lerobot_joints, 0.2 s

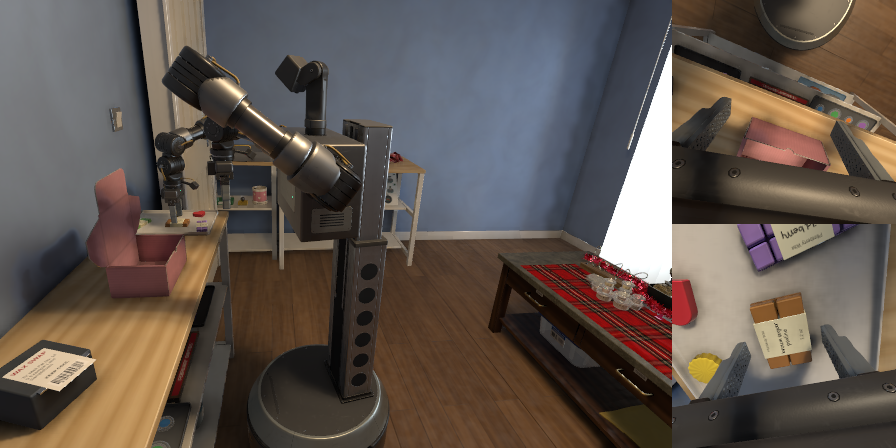R joints 106 55 -119 103 -73 6 146, 490 -424 41, 0 0 -100, 16 99 0, 78. L joints 127 -5 -90 119 -68 30 -140, 315 -41 223, 0 0 -100, 0 100 0, 110. Torso joints 652. Base. Camera 353 1072 569, -31 -88 -36, -95 32 5
{"right_j1.pos": 106.3, "right_j2.pos": 54.8, "right_j3.pos": -118.7, "right_j4.pos": 102.9, "right_j5.pos": -73.2, "right_j6.pos": 5.7, "right_j7.pos": 145.6, "right_grip.pos": 71, "left_j1.pos": 126.6, "left_j2.pos": -5.4, "left_j3.pos": -89.6, "left_j4.pos": 118.7, "left_j5.pos": -67.7, "left_j6.pos": 29.8, "left_j7.pos": -139.7, "left_grip.pos": 100, "t1.pos": 651.8, "forward.pos": 0.0, "left.pos": 0.0, "turn_left.pos": 0.0}

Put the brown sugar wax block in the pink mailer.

{"right_j1.pos": 105.7, "right_j2.pos": 54.4, "right_j3.pos": -121.4, "right_j4.pos": 102.5, "right_j5.pos": -69.9, "right_j6.pos": 4.9, "right_j7.pos": 145.5, "right_grip.pos": 71, "left_j1.pos": 126.8, "left_j2.pos": -5.4, "left_j3.pos": -89.5, "left_j4.pos": 118.6, "left_j5.pos": -67.7, "left_j6.pos": 30.0, "left_j7.pos": -139.8, "left_grip.pos": 100, "t1.pos": 650.0, "forward.pos": 0.0, "left.pos": 0.0, "turn_left.pos": 0.0}
